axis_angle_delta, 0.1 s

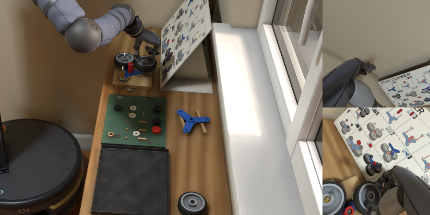R 491 -172 851, 0 0 -100, 97 26 0, 28, tips 15 17 124, 15 76 125, 6 43 74, -10 40 66, -21 39 60. L 610 -23 1314, 0 0 -100, -100 0 0, 96, tips 15 12 123, 21 -106 124, 4 -106 125, -13 -107 122, -28 -104 102. Camera 111 -1605 1815, 24 74 -63, 97 -24 8

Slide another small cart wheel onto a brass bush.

right position: 0.0 0.0 -0.2; gripper: 2.1; thumb: 0.0 0.2 0.0; index: 0.0 -0.2 0.0; middle: 0.0 0.0 0.0; ring: 0.0 0.0 -0.1; little: 0.1 0.0 0.0
left position: 0.0 0.0 0.0
